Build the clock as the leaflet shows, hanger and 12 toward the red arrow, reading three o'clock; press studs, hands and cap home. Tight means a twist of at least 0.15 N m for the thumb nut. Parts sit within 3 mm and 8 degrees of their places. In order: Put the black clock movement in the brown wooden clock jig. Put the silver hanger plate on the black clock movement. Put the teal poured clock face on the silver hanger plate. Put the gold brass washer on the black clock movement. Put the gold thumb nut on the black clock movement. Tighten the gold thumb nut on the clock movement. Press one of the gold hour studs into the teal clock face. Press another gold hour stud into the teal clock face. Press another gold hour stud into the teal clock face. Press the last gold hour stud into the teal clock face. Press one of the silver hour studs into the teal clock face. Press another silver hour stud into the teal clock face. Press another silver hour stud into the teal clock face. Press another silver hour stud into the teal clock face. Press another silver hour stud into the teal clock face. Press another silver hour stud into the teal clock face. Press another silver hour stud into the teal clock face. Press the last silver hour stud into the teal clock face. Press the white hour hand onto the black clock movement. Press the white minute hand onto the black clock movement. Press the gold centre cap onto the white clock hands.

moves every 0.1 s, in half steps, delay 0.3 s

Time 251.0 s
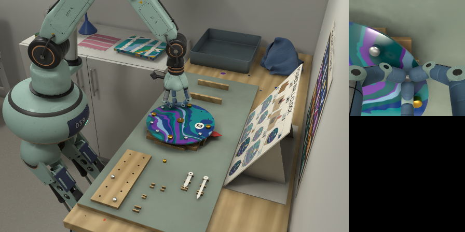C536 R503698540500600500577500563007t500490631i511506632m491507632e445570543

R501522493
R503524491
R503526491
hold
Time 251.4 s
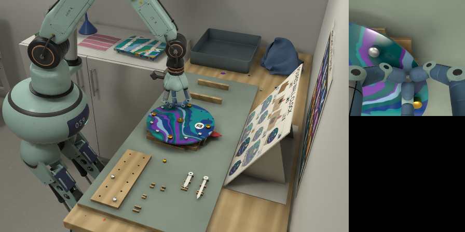C536 R503698540500600500577499563007t500490631i511506632m491507631e445571543

Rt500521482m527483469
R503524491499500501500
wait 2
R503518494
R503512497
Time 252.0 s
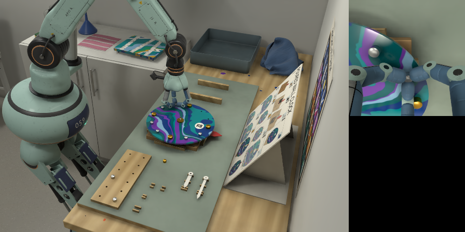C536 R503698540500600500577500563007t500490630i511506632m491507631e445571543

R501508499
R500504500t500517487i476486477m522486478
R500500500t500506496i490494494m509494494
R500498500t500499500i501500500m500501500
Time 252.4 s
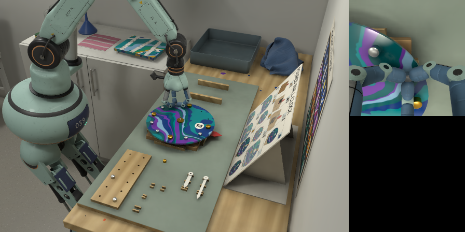C536 R503698540500600500577500563007t500490631i511506632m491507631e445571543

R500498500t500497500i503502500m498502500
Rm497502500
Rt500498499
hold
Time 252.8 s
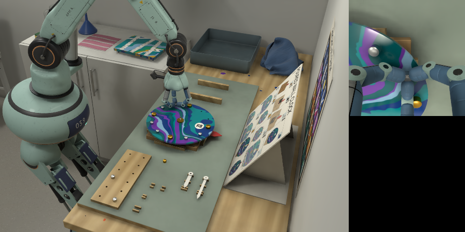C536 R503698540500600500577500563009t500488632i512506633m490507632e445570544

Rt500498500m499500500
Rt500498501m499500500
R500498500
R500488500t500499501m499500500
R497480494
R487482476
R477490458
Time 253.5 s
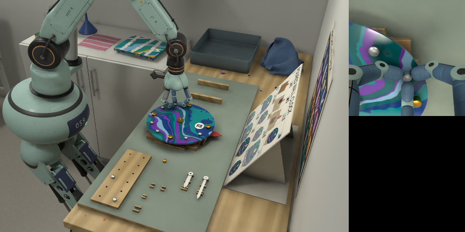C536 R503697540500600500577500563015t500484632i514508633m487508632e444570544

R469494440
R461498426
R455500417
R452500412
